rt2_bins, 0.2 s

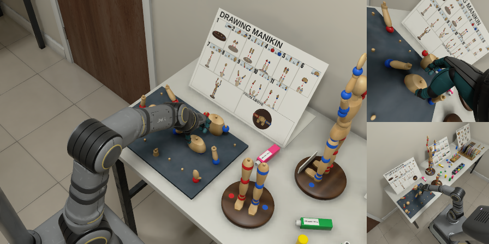R 504 67 879, -1 0 -100, 100 3 -1, 51, tips 12 8 104, 20 71 105, 6 71 105. Base. Camera -96 -493 1885, 46 47 -76, 71 -70 -1

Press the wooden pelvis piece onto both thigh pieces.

0 128 128 128 128 128 128 95 128 128 128 128 128 128 128 128 128 128 128 128
